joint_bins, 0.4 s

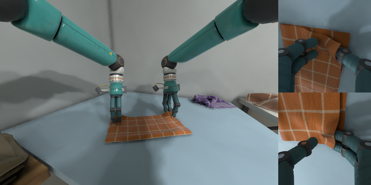R joints 111 39 -114 51 128 -80 21, 575 -194 -14, -30 -1 -95, 95 8 -30, 23, tips 0 -21 145, 12 19 147, -12 19 147. L joints 112 25 -108 49 -53 80 41, 552 53 -15, -30 -1 -95, 95 5 -30, 22, tips 0 20 145, 12 -19 146, -12 -19 146. Torso joints 426. Base. Head -5 15. Camera 195 -8 189, 96 -8 -26, -9 -100 0

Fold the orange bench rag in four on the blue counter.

131 132 128 135 121 141 132 45 128 128 128 128 128 128 128 128 128 131 132 127 136 122 115 132 45 128 128 128 128 128 128 128 128 128 128 128 128 128 128 128
